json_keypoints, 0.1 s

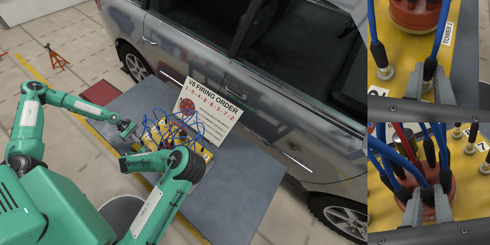R 514 -5 142, 79 -22 -57, -27 -96 0, 16. L 497 152 98, 11 -84 -53, -99 -13 0, 15. Base. Camera 305 -279 1023, 43 30 -85, 64 -76 6
{"right": {"points": [418.8, 21.2, 211.1, 518.5, 12.4, 142.5, 509.0, -22.1, 142.5]}, "left": {"points": [482.9, 252.8, 161.8, 479.2, 149.9, 97.7, 513.9, 154.7, 97.7]}, "base": [0.0, 0.0, 0.000]}

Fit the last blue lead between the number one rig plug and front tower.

{"right": {"points": [419.2, 20.6, 212.2, 520.1, 16.5, 143.5, 508.0, -27.6, 143.5]}, "left": {"points": [482.2, 254.0, 163.6, 473.4, 150.4, 99.6, 518.1, 156.5, 99.6]}}
